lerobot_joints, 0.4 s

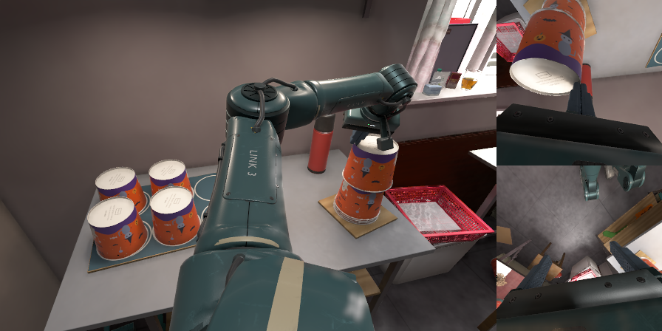R joints -7 128 28 125 -49 81 -136, 317 -269 1005, 0 0 -100, 0 100 0, 110. L joints 99 17 -97 66 -109 75 -124, 669 113 917, 51 12 -85, -8 99 9, 0. Torso joints 276. Base. Camera 7 215 1259, 79 23 -57, 28 -96 0
{"right_j1.pos": -7.2, "right_j2.pos": 128.3, "right_j3.pos": 27.6, "right_j4.pos": 125.4, "right_j5.pos": -49.2, "right_j6.pos": 81.1, "right_j7.pos": -135.9, "right_grip.pos": 100, "left_j1.pos": 98.6, "left_j2.pos": 17.1, "left_j3.pos": -96.9, "left_j4.pos": 66.3, "left_j5.pos": -109.5, "left_j6.pos": 75.0, "left_j7.pos": -124.1, "left_grip.pos": 0, "t1.pos": 276.0, "forward.pos": 0.0, "left.pos": 0.0, "turn_left.pos": 0.0}

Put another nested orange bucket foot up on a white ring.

{"right_j1.pos": -7.2, "right_j2.pos": 128.3, "right_j3.pos": 27.6, "right_j4.pos": 125.4, "right_j5.pos": -49.2, "right_j6.pos": 81.1, "right_j7.pos": -135.9, "right_grip.pos": 100, "left_j1.pos": 100.7, "left_j2.pos": 16.7, "left_j3.pos": -95.8, "left_j4.pos": 65.4, "left_j5.pos": -107.9, "left_j6.pos": 77.1, "left_j7.pos": -125.7, "left_grip.pos": 3, "t1.pos": 276.0, "forward.pos": -0.1, "left.pos": -0.1, "turn_left.pos": 0.0}
